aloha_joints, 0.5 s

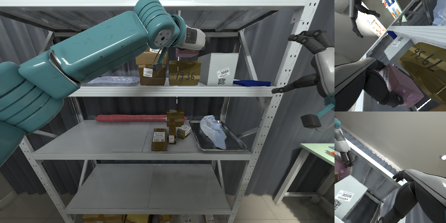R joints 83 87 -58 128 -29 -37 115, 495 -341 426, 99 14 0, 0 0 100, 96, tips 16 -25 115, 21 118 117, 4 119 118. L joints 122 7 -74 69 52 -40 -42, 616 -78 500, 100 0 5, 0 100 0, 69, tips 15 -6 125, 21 -89 126, 4 -90 125. Torso joints 380. Base. Head 0 22. Camera 139 0 424, 93 0 -37, 0 -100 0
[2.121, 0.123, -1.296, 1.201, 0.907, -0.695, -0.730, 0.72, 0.015, -0.006, 0.125, 0.021, -0.089, 0.126, 0.004, -0.090, 0.125, 1.444, 1.518, -1.008, 2.228, -0.498, -0.638, 2.002, 1.00, 0.016, -0.025, 0.115, 0.021, 0.118, 0.117, 0.004, 0.119, 0.118, 0.380, 0.000, 0.000, 0.000, 0.002, 0.379]

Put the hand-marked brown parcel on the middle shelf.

[2.068, 0.084, -1.314, 1.086, 0.897, -0.602, -0.785, 0.56, 0.015, -0.035, 0.122, 0.021, -0.069, 0.125, 0.004, -0.081, 0.124, 1.444, 1.518, -1.008, 2.227, -0.500, -0.636, 2.005, 1.00, 0.015, -0.025, 0.116, 0.021, 0.118, 0.117, 0.004, 0.119, 0.118, 0.380, 0.000, 0.000, 0.000, 0.001, 0.380]
